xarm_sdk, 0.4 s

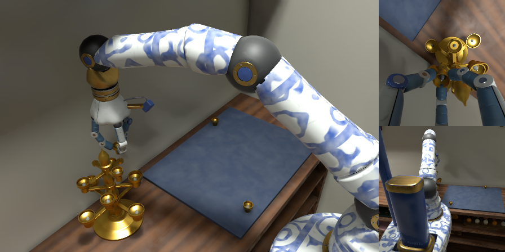R 639 137 248, 1 -2 -100, -19 98 -3, 22, tips 0 -19 146, 16 10 146, -16 9 146. Base. Camera 58 525 802, 53 -60 -60, -77 -64 -3
arm.set_servo_cartesian([638.8, 136.9, 248.2, -178.5, 0.5, -169.2])
arm.set_gripper_position(130)
arm.move_thumb(0.0, -19.1, 146.1)
arm.move_index(16.2, 9.6, 146.0)
arm.move_middle(-16.5, 8.8, 146.4)
base.move(0.0, 0.0, 0.0)

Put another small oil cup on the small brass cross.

arm.set_servo_cartesian([639.3, 138.2, 243.7, -178.6, 0.6, -169.3])
arm.set_gripper_position(44)
arm.move_thumb(0.0, -8.2, 141.2)
arm.move_index(2.8, 1.6, 138.6)
arm.move_middle(-3.2, 1.3, 139.3)
base.move(0.0, -0.1, 0.0)
